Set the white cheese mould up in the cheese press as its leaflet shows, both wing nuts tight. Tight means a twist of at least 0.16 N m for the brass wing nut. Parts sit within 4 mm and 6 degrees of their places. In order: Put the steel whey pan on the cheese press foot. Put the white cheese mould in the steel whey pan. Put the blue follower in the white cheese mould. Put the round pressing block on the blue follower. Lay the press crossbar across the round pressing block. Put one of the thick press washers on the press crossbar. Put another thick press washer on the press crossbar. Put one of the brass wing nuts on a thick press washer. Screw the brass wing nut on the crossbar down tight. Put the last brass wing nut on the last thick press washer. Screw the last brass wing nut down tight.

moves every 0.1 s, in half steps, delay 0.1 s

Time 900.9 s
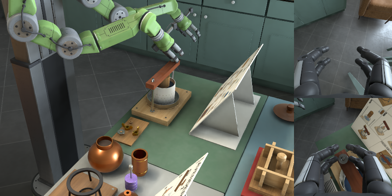C534 R533667579555577533552499414028t518477647i518521646m482524646r482475646e426632532 L564687680555577533552500415069t519543647i518457646m482458647r482543646e464635619

hold
Rt500499500
R496494501
R496482501
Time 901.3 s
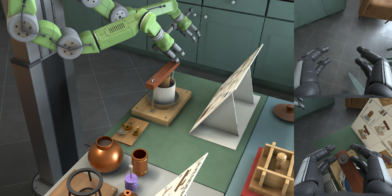C534 R533667579555576533552499414037t518474647i518526646m482527647r482473646e426632532 L564687680555577533552500415069t519543647i518457646m482458647r482543646e464635619

R493470498
R486466493498498499500e496498499
R477468490496494499500t500497500i500503500m500502500r500498500e489502497
R463476485491488498500e478502493
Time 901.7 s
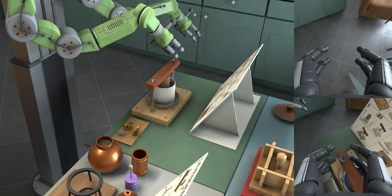C534 R530661578555577533553498416038t518473647i518527646m482527647r482473646e425631532 L564687680555577533552500415069t519543647i518457646m482458647r482543646e464635619

R450484476482480496500t500498500m500502500r500498500e468502488
R439496466472466495500e461506485
R431506458463452493500
R425514449453438494500
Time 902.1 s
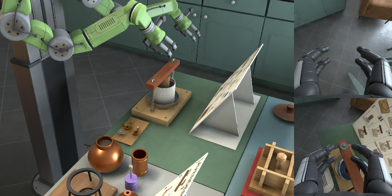C534 R518660571551580531571480433042t518471647i518529646m482529647r482471646e416633528 L564687680555577533552500415069t519543647i518457646m482458647r482543646e464635619

R423522444448428493500
R426526439449422495500
R427530434450420497500
R431532433452420498500
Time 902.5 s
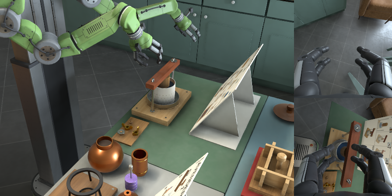C534 R501666556539589523592460499043t518471647i518529646m482529647r482471646e406634524 L564687680555577533552500415069t519543647i518457646m482458647r482543646e464635619

R435538432456418499500
R440540429459416500500
R443540426461414502500
R445542425464414503500
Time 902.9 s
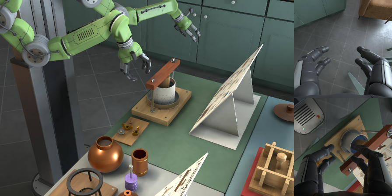C534 R488674541527595517571469563043t518471647i518529646m482529647r482471646e398635523 L564687680555577533552500415069t519543647i518457646m482458647r482543646e464635619

R449546422466412505500
R453546421469410506500
R456546420471410508500e495520505 Le500498500
R462548419473410509500
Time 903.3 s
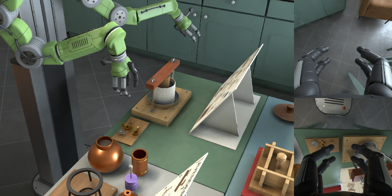C534 R479683526516598510525486596043t518471647i518529646m482529647r482471646e394638524 L564687680555577533552500415069t519543647i518457646m482458647r482543646e464635619

R466552418476410512500
R470554417481412513500
R473556420485422512500
R479554427490444509500 L498498499
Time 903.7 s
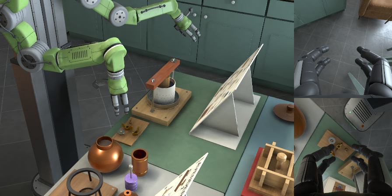C534 R473696507502600502459499591043t518471647i518529646m482529647r482471646e397642524 L564687680555577533552500415069t519543647i518457646m482458647r482543646e464635619

R485548442493466506500
R490540463495482503500
R495528481
hold
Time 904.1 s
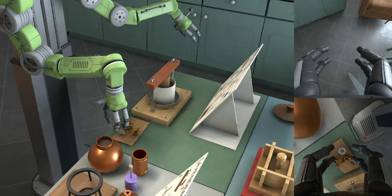C534 R471703500500600501449499586043t518471647i518529646m482529647r482471646e398645524 L564687680555577533552500415069t519543647i518457646m482458647r482543646e464635619

R497502497
hold
hold
R498510501
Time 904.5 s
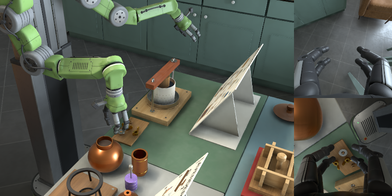C534 R471703500500600500449500586043t518471647i518529646m482529647r482471646e398645524 L564687680555577533552500415069t519543647i518457646m482458647r482543646e464635619

R500520500500498500500
R500530500
R498534501
R498530501
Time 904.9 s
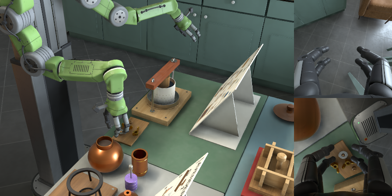C534 R471709500500600500448500585043t518471647i518529646m482529647r482471646e398646524 L564687680555577533552500415069t519543647i518457646m482458647r482543646e464635619

R498520501
R498510501
hold
hold
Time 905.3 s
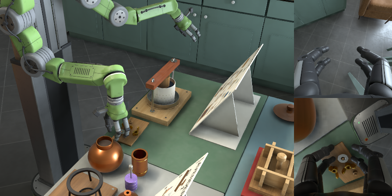C534 R471712500500600500448500585042t518471647i518529646m482529647r482471646e398647524 L564687680555577533552500415069t519543647i518457646m482458647r482543646e464635619

Rt500503500i500498500m500497500r500502500
Rt500505500i500496500m500495500r500505500
Rt500505500m500495500
Rt500505500i500496500m500495500r500505500
Rt500505500i500496500m500495500r500505500
Rt500505500i500496500m500495500r500504500
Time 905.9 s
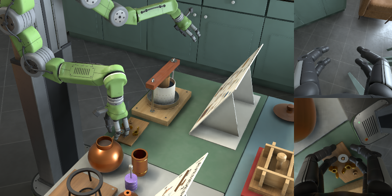C534 R471712500500600500448500585031t518478647i518525646m482523647r482477646e398647524 L564687680555577533552500415069t519543647i518457646m482458647r482543646e464635619

Rt500505500i500496500m500495500r500504500
Rt500505500i500496500m500499500r500500501
Rt500505500i500496501m500501500r500499500
Rt500505500i500496501
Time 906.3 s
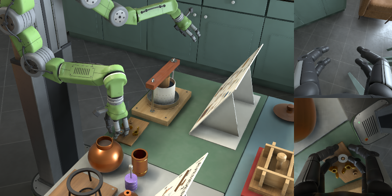C534 R471712500500600500448500585020t518484647i518520646m482521647r482478647e398646524 L564687680555577533552500415069t519543647i518457646m482458647r482543646e464635619

Rt500505500i500495500r500500499
Rt500505500i500494500
Rt500505500i500494500
Rt500505500i500494500m500499500
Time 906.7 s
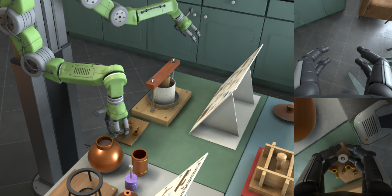C534 R471712500500600500448500585008t518491647i518514647m482522647r482478646e398647524 L564687680555577533552500415069t519543647i518457646m482458647r482543646e464635619

Rt500505500i500494500
Rt500503500i500494500
Ri500494500
Rt500508496i500488494m500487496r500511497
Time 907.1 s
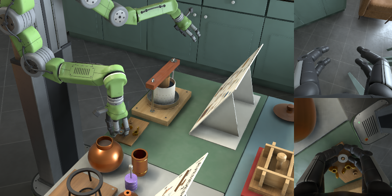C534 R471712500500600500448500585000t518495647i518509648m482521647r482478646e398647524 L564687680555577533552500415069t519543647i518457646m482458647r482543646e464635619

Rt500512493i500484490m500482493r500517494
Rt500504498i500495497m500494498r500505499
Rt500502499i500497498m500496499r500503499
Rt500501499
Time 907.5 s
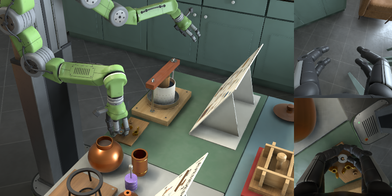C534 R471712500500600500448500585000t518496646i518508646m482519646r482479646e398647524 L564687680555577533552500415069t519543647i518457646m482458647r482543646e464635619

Rr500504499
Ri500496498
hold
hold
hold
Ri500497499
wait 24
Ri500496498
hold
hold
hold
hold
hold
hold
hold
hold
hold
R498486499
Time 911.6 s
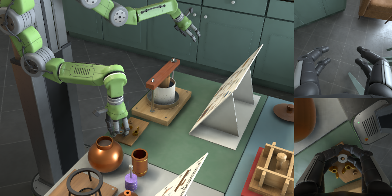C534 R471712500500600500448500585000t518495646i518508646m482519646r482478646e398647524 L564687680555577533552500415069t519543647i518457646m482458647r482543646e464635619

R498468501
R504448507500494500500
R512430513500484500500
R524420521500474500500
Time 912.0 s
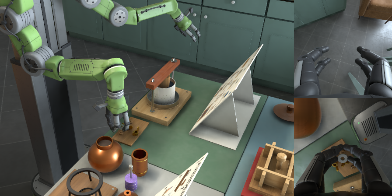C534 R473702502500600500444501583000t518495646i518508646m482519646r482478646e399645524 L564687680555577533552500415069t519543647i518457646m482458647r482543646e464635619

R532418529500468500500i500497499
R542416534500464500500
R547420537502462501500
R550424541502462501500
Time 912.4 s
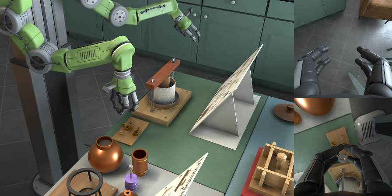C534 R481684509500600499425501566000t518495646i518508646m482519646r482478646e407640522 L564687680555577533552500415069t519543647i518457646m482458647r482543646e464635619

R550428543500462500500
R553432546500462500500e558450501 Le500502500
R556436549502464499500
R559440551502464499500
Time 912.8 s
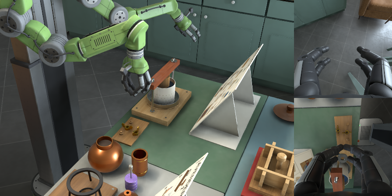C534 R493670519500600499409500542000t518495646i518508646m482519646r482478646e420631522 L564686680555577533552500415069t519543647i518457646m482458647r482543646e464635619

R556452549500468500500
R549468543500476500500
R538488534502486499500
R522508519
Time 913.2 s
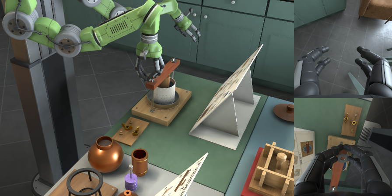C534 R504663528499600499403499525000t518495646i518508646m482519646r482478646e432625525 L564687680555577533552500415069t519543647i518457646m482458647r482543646e464635619

R506518507501498498500
R498514501
hold
hold
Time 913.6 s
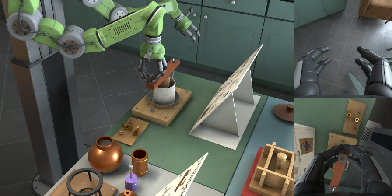C534 R506666529500600500403500524000t518495646i518508646m482519646r482478646e432627525 L564686680555577533552500415069t519543647i518457646m482458647r482543646e463635619

hold
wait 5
Ri500496499
hold
Ri500496498
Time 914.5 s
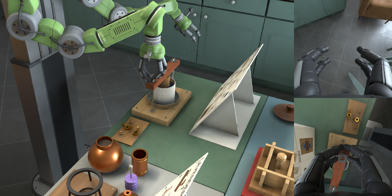C534 R506666529500600500403500524000t518495646i518508646m482519646r482478646e432627525 L564687680555577533552500415069t519543647i518457646m482458647r482543646e464635619

Ri500496498
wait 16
Ri500497499
hold
hold
hold
hold
hold
hold
hold
R496504501498500501500
R496510501496500499500
R496512501
R498512499e496498501 Le500502500
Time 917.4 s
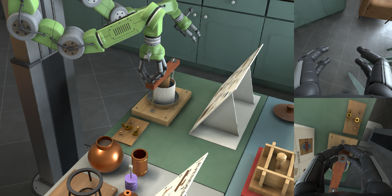C534 R505668530500600498403501524000t518495646i518508646m482519646r482478646e432629525 L564687680555577533552500415069t519543647i518457646m482458647r482543646e464635619

R498512499
R496510499
hold
hold
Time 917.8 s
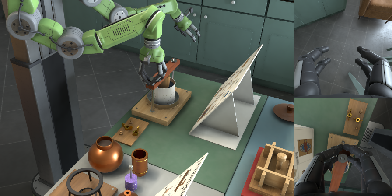C534 R505670529501600498403501524000t518495646i518508646m482519646r482478646e431628525 L564687680555577533552500415069t519543647i518457646m482458647r482543646e464635619

R498500499
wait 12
Ri500496498
hold
hold
hold
hold
hold
hold
hold
hold
hold
hold
Ri500497499
hold
hold
hold
hold
hold
Rt500498500i500500499m500498499r500503499
Rt500488501i500510501m500503500r500499500
Rt500480501i500517501m500507500r500496500
Rt500482500i500517500m500507500r500496500
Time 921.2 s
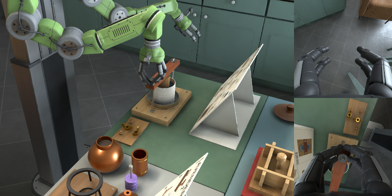C534 R505670529500600498403501524010t518488647i518513646m482520646r482477646e431628525 L564687680555577533552500415069t519543647i518457646m482458647r482543646e464635619

Ri500511500m500507501
Ri500504500m500503500
Ri500501500m500501500
hold
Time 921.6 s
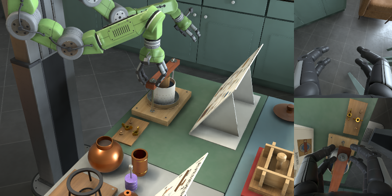C534 R505670529500600498403501524037t518473646i518526647m482527646r482474646e431629525 L564687680555577533552500415069t519543647i518457646m482458647r482543646e464635619

R498488501
R498474499
R488470493500506500500
R477474483500512500500t500501500i500499500m500499500r500501500
